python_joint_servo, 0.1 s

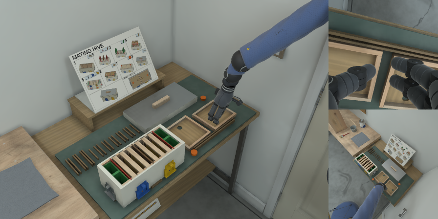R joints 33 143 -94 116 -24 17 52, 42 -901 115, 12 -11 -99, 91 40 7, 21, tips 0 -23 176, 15 21 178, -15 21 178. Torso joints 624. Base. Camera 818 -18 1189, -36 -65 -66, -87 49 -1
arm.servo_j([0.571, 2.495, -1.644, 2.019, -0.416, 0.300, 0.910])
arm.gripper.move(0.021)
arm.move_thumb(0.000, -0.023, 0.176)
arm.move_index(0.015, 0.021, 0.178)
arm.move_middle(-0.015, 0.021, 0.178)
torso.move(0.624)
base.move(0.000, 0.000, 0.000)

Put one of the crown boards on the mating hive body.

arm.servo_j([0.603, 2.475, -1.725, 1.913, -0.402, 0.400, 0.878])
base.move(0.000, 0.000, 0.001)
